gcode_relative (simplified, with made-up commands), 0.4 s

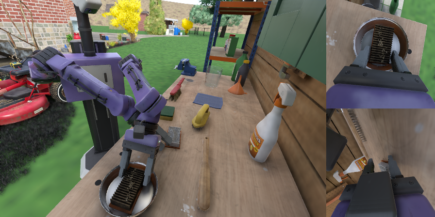R 671 200 914, 61 57 -55, -45 -33 -83, 43. L 763 65 922, 43 -38 -82, -66 -75 0, 62. Camera 1023 15 1293, -78 38 -50, 41 91 5

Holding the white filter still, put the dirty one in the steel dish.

T1 G91 G1 X0.1 Y-0.2 Z0.0 A0.0 B0.0 C0.0 S43.9
T2 G91 G1 X-1.4 Y1.6 Z7.5
